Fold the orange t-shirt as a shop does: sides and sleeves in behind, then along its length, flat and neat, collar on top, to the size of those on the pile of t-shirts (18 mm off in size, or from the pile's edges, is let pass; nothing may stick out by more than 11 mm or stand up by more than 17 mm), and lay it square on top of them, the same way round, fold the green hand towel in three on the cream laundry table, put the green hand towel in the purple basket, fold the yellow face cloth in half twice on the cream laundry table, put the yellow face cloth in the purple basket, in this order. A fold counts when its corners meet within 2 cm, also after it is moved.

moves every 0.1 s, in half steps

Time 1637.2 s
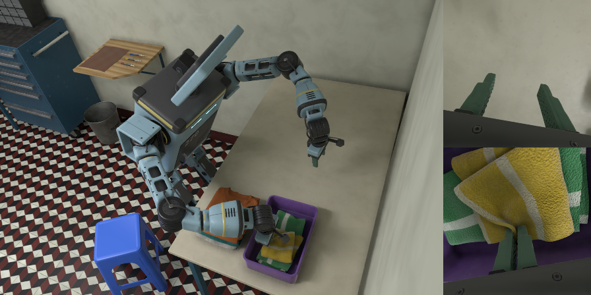C545 R504828437510598518454520413004e422759427 L564808518509599513445515418060e539726580

R507500505491508506500
R505500505493506505500
R507502505492506503500
R507504503492508503500
R507504505495508505500
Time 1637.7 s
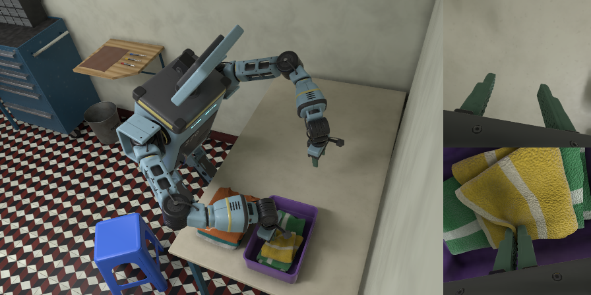C545 R505828439507599510448512416004e426758428 L564808518509599513445515418060e539726580

R507504505495506505500
R505504505494506503500
R502504502496506503500
R502504502496504503500
hold
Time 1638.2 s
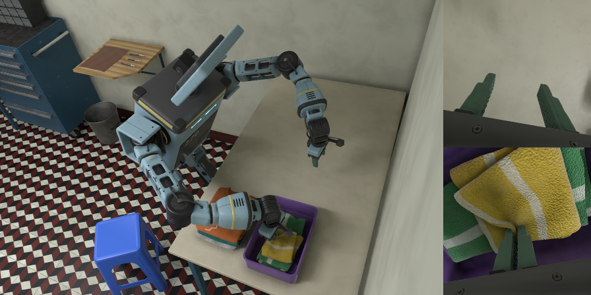C545 R507829440504600506443507418004e429758430 L564808518509599513445515418060e539726580

hold
hold
R503500504500502500500
R508502509
R508502509500502500500
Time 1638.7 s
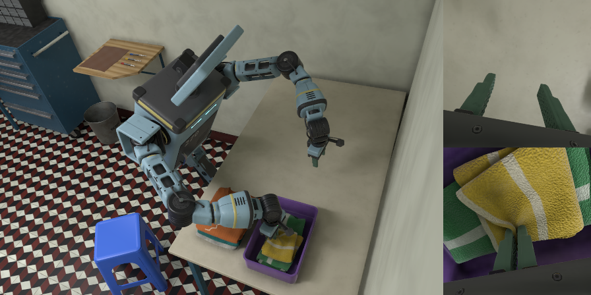C545 R508829441504600506443507418004e429758430 L564808518509599513445515418060e539726580

R505504505502502500500
R503506504504502497500
R501510504504502497500
R500508502504502497500
hold
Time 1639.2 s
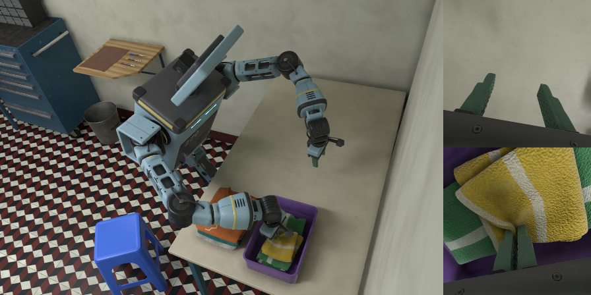C545 R508831442506599509442511420004e429760430 L564808518509599513445515418060e539726580

R500500500500500500500
hold
R502500502498500502500
R500502502487500510500
R500502500477500518500
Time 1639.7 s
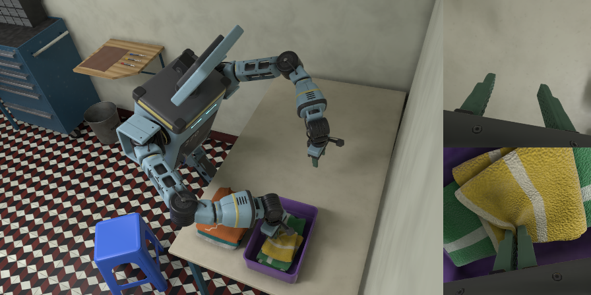C545 R508831442503600505442506419004e431759431 L563808518509599513445515418060e539726580

R500500500471500521500e549478528
R500502500469500523500
R500502500469500523500
R500504500471500521500
R499502496482500511500
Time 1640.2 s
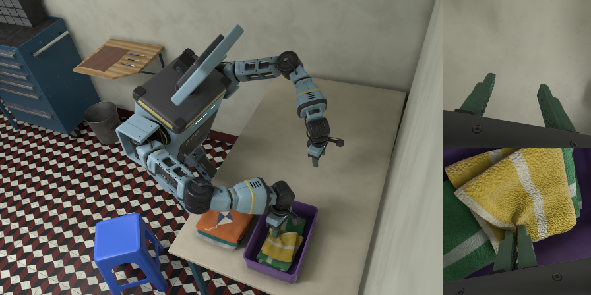C545 R508831442483596476444470422004e444755441 L564808518509599513445515418060e539726580

R497502492
R496500490
R496500490
R496502490
R496502490
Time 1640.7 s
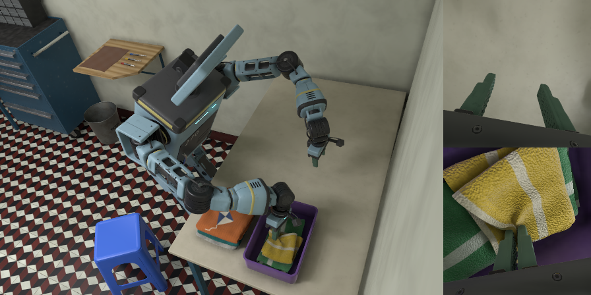C545 R508831440483595475444470423004e444755441 L564808518509599513445515418060e539726580

R494502491
R495500493
hold
hold
hold
R500498500509500494500
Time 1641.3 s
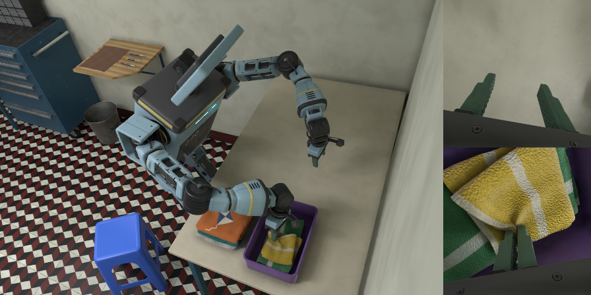C545 R507831438483595475444470423004e443755440 L564808518509599513445515418060e539726580

R500496500518500487500
R500494500525500482500
R500494502529500479500
R502494502529500479500
R502496502527500479500
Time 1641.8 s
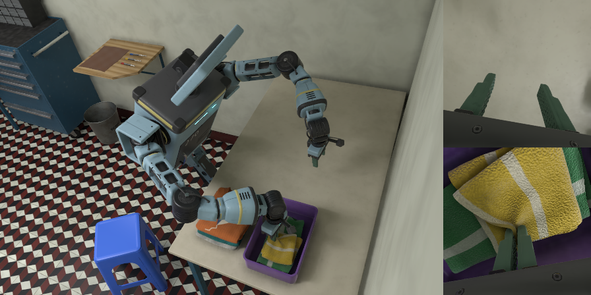C545 R507830439498600497442497419004e433756432 L564808518509599513445515418060e539726580

R500498502518500487500
hold
hold
hold
hold
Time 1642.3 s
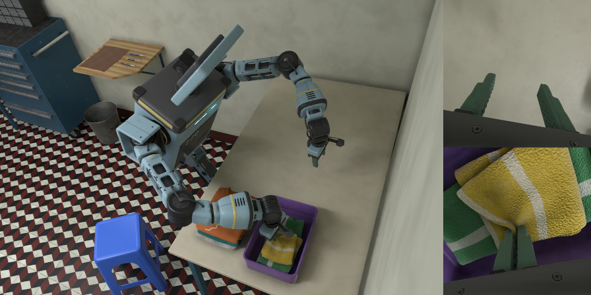C545 R507829439504600505442507419004e429758430 L564808518509599513445515418060e539726580

R502504498505500495500
R502506498509500492500
R502508498511502492500
R502506500511500492510
R503502504507500495500
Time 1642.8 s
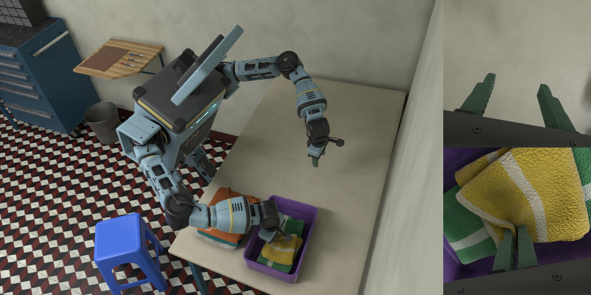C545 R507831439509599513442515420012e427760429 L564808518509599513445515418060e539726580

R505500507504500497514
R508500511
R508500511500500500512
R508498511
R508498511500500500510
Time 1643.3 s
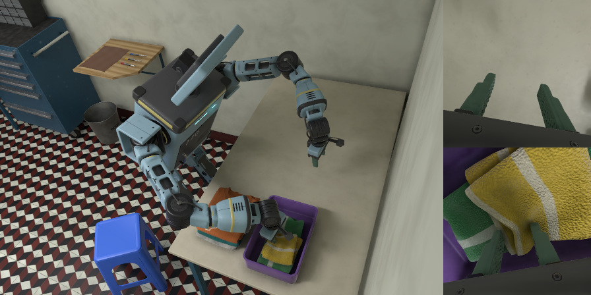C545 R509830441510598514442517420038e428760430 L564808518509599513445515418060e539726580

R508498511
R508500509
hold
hold
hold
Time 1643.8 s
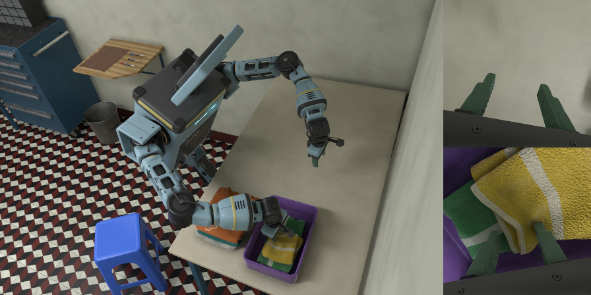C545 R511830443510598514442517420048e429760431 L564808518509599513445515418060e539726580

R500490500496500503500
R500480502495500505500
R503476504493496505500
R503478506491492506500
R501480508489492506500
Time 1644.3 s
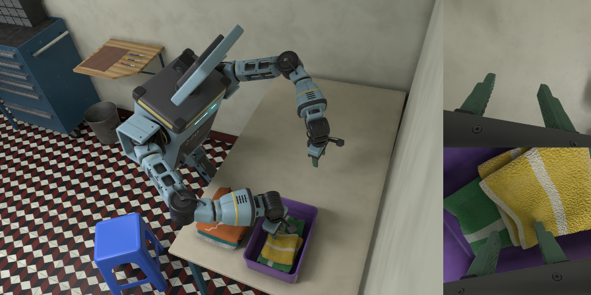C545 R511826444506599509444511418048e431757431 L564808518509599513445515418060e539726580

R501480508489492508500
R501480508489490508500
R504482510491490506500
R503488506494494503500
R500496502
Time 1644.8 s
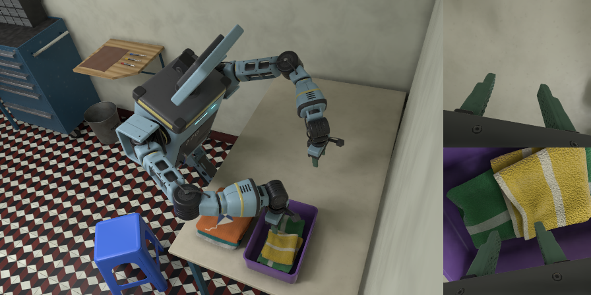C545 R512821446501600500450501413048e435753434 L564808518509599513445515418060e539726580

hold
hold
R506500497500500500496
R509500492500500500489
R514500490
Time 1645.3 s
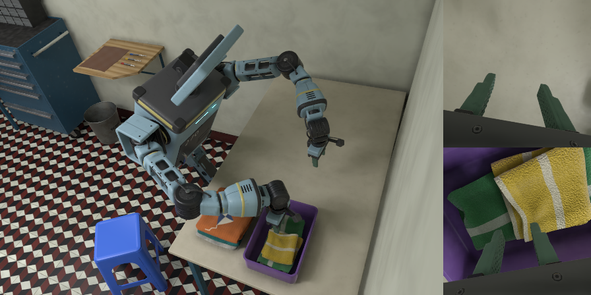C545 R513821445500600500450500413037e436753434 L564808518509599513445515418060e539726580

R518502485500498500490
R521502482
R523502482500498500492
R523504482
R524506484500498500494
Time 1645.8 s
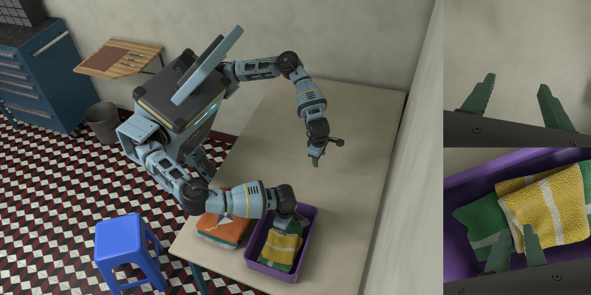C545 R519822440500600500452500412013e441754438 L564808518509599513445515418060e539726580

R524510484
R522514484500498500500
R516518489
R509518494498498500500
R504518497
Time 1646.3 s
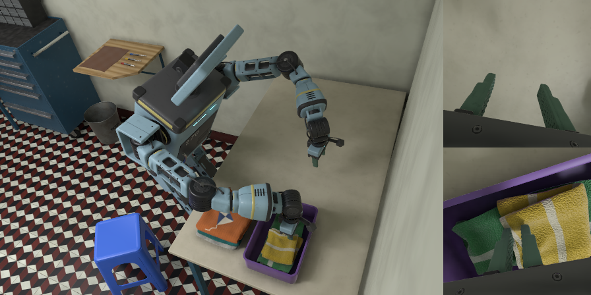C545 R523826437500600500453500412013e447757444 L564808518509599513445515418060e539726580

R500514498
R500508500
hold
R500500500500500500497
R500500500500500500496
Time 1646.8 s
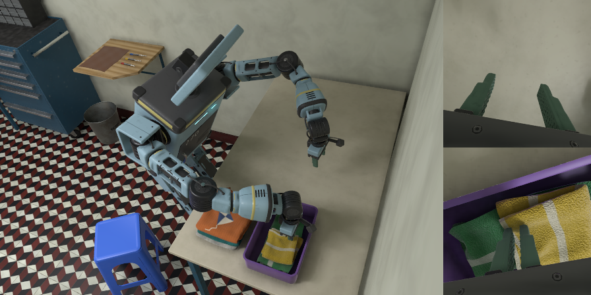C545 R523827437500600500453500411008e447758444 L564808518509599513445515418060e539726580

hold
R500500500500500500504
hold
hold
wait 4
R500498500
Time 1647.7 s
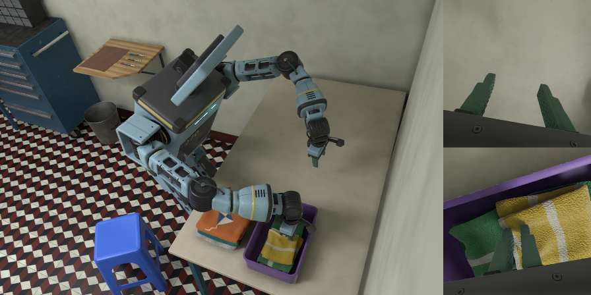C545 R523827437499600500453500411012e447758444 L564808518509599513445515418060e539726580

hold
hold
hold
R504500497
R506502497
R506502497
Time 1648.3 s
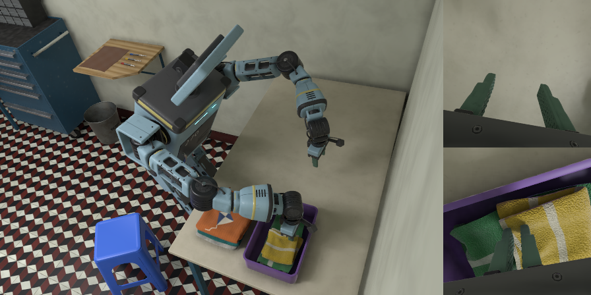C545 R524827437499600500453500411012e448758445 L564808518509599513445515418060e539726580

R506500497
R506500497
R506500497
R508500497
R506500497
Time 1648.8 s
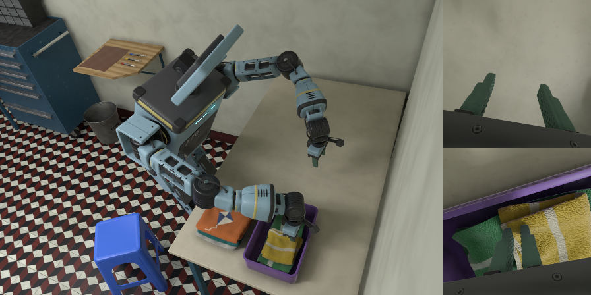C545 R526827436499600500453500411012e450758447 L564808518509599513445515418060e539726580

hold
hold
R500492500500502498500
R500484500500506500500
R498478502500510500500
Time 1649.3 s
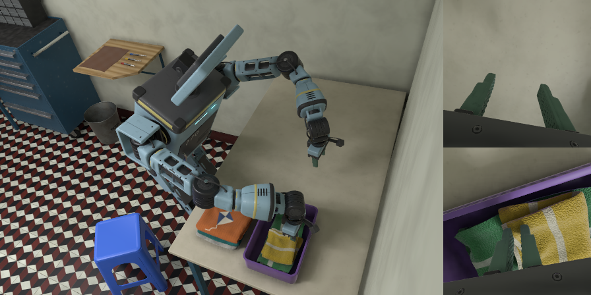C545 R526825436500600500451500413012e450757447 L564808518509599513445515418060e539726580

R497480507500516500500
R497484507500524500500
R498488511500530500500
R498490512500534500500
R498492514500534500500
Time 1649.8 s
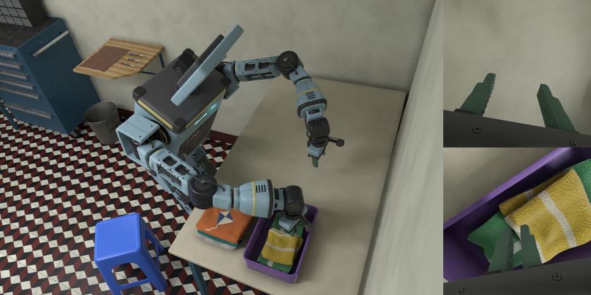C545 R525821439500600500430500429012e448755445 L564808518509599513445515418060e539726580

R499494516500534500500
R499494516500534500500
R499496516502534500500
R499496516502534500500
R499498516500534500500
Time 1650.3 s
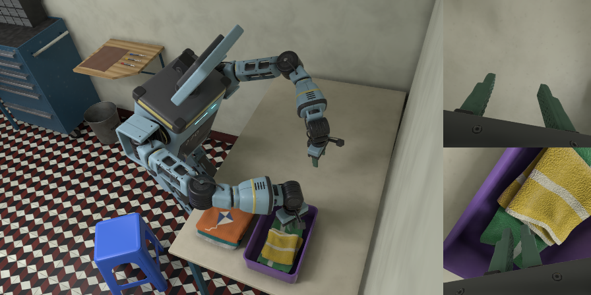C545 R524820443500600500411500455012e448754444 L564808518509599513445515418060e539726580

R499500516500532500500e502490500
R499502516500534500500e502492500
R500500514500534500500
R500502514500534500500
R500502514500534500500
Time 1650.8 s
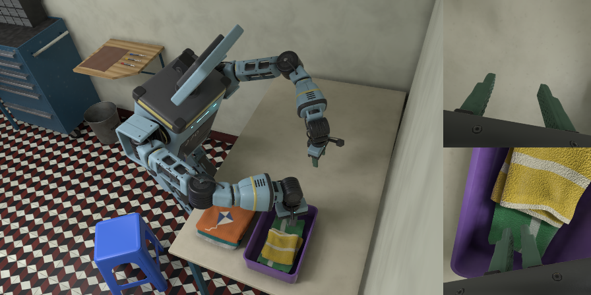C545 R524820447500600500401500486012e447753444 L564808518509599513445515418060e539726580

R499504516500534500500
R499504516500532500500
R500506514500534500500
R500508514500534500500
R500508514500534500500
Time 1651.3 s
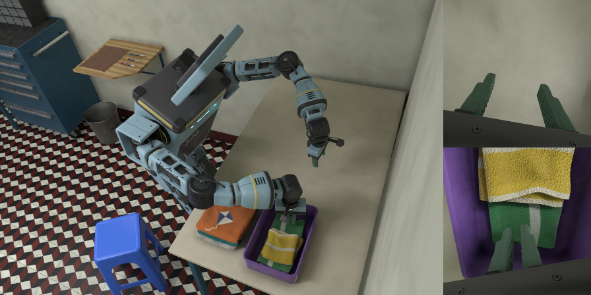C545 R524822451500600500402500518012e448753444 L564808518509599513445515418060e539726580

R500508514500532500500
R500508514500530502500
R500508512500528502500
R501506508500522500500
R501506506500514498500
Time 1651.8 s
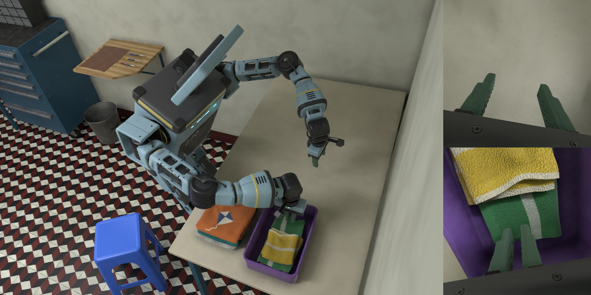C545 R524823455500600500409500542012e449754445 L564808518509599513445515418060e539726580

R501504504500508500500
hold
hold
hold
R498498498500494500500
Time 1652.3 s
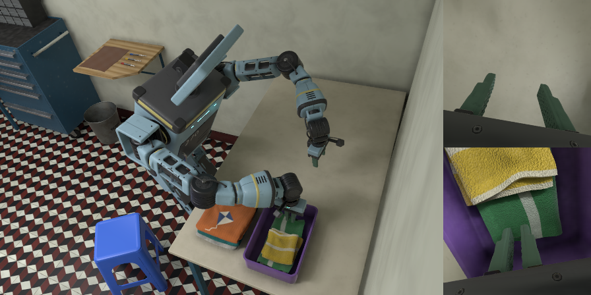C545 R524824455500600500410500543012e449755445 L564808518509599513445515418060e539726580

R495496497500488500504
R495494495500480500500
R495494495500474500503
R493494493500470500500
R490496491500468500500
